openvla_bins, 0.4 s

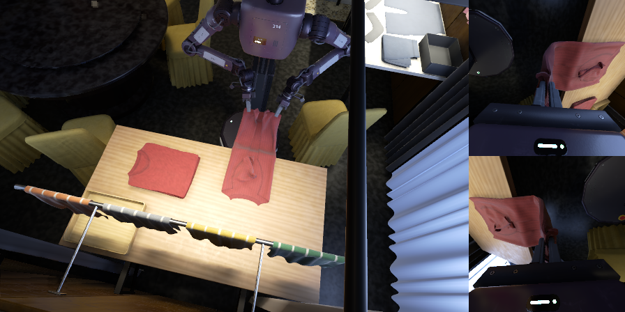R 86 -280 1626, 11 81 58, 17 -59 79, 7. L 250 -248 1617, -36 70 61, -17 60 -79, 7. Base. Camera 2265, 4 -45 -89

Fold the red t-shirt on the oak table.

124 137 95 118 125 130 16 124 137 95 117 127 126 16 128 128 128
